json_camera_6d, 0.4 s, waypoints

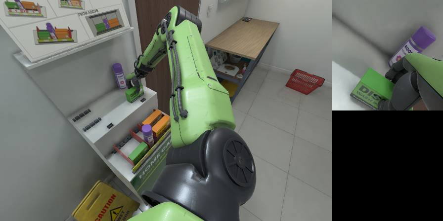R -185 -120 804, 0 67 74, -80 -45 40, 31, tips 15 25 124, 24 71 125, 6 71 125, -10 41 60. Base. Head -62 48. Camera 1555, 0 -67 -74
{"arm": {"position": [-0.185, -0.120, 0.804], "rotation": [-0.602, 0.589, -0.539, -0.798, -0.447, 0.404], "gripper": 0.031, "thumb": [0.015, 0.025, 0.124], "index": [0.024, 0.071, 0.125], "middle": [0.006, 0.071, 0.125], "ring": [-0.010, 0.041, 0.060]}, "base": [0.000, 0.000, 0.000], "head": [-1.081, 0.837]}

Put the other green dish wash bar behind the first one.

{"arm": {"position": [-0.184, -0.140, 0.782], "rotation": [-0.602, 0.589, -0.539, -0.798, -0.447, 0.404], "gripper": 0.016, "thumb": [0.016, 0.045, 0.119], "index": [0.023, 0.059, 0.123], "middle": [0.006, 0.063, 0.122], "ring": [-0.010, 0.042, 0.057]}, "base": [0.000, 0.000, 0.000], "head": [-1.079, 0.837]}
